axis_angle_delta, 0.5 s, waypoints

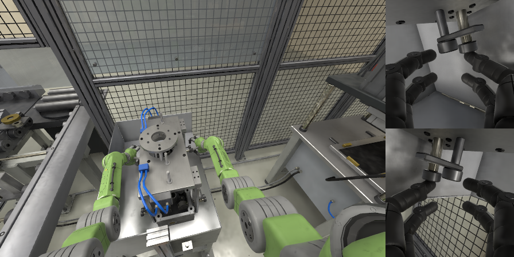R 786 -150 32, 66 29 -69, 63 28 72, 35, tips 18 -26 147, 18 25 146, -18 26 146, -18 -26 146. L 774 204 33, 68 -25 -69, -65 24 -72, 36, tips 18 26 147, 18 -26 146, -18 -26 146, -18 26 147. Base. Head -11 42. Camera 118 -15 801, 73 -14 -67, -18 -98 0

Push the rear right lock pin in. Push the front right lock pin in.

right position: 0.1 2.7 -0.1; rotation: 0.73 0.08 0.67 5.4; thumb: 0.0 0.0 0.0; index: 0.0 0.0 0.0; middle: 0.0 0.0 0.0; ring: 0.0 0.0 0.0
left position: 0.1 -2.8 -0.1; rotation: -0.74 0.03 -0.67 5.1; gripper: 3.6; thumb: 0.0 0.0 0.0; index: 0.0 -0.1 0.0; middle: 0.0 0.0 0.0; ring: 0.0 0.1 0.0
base: 0.0 0.0 0.0
head: -0.1 0.0
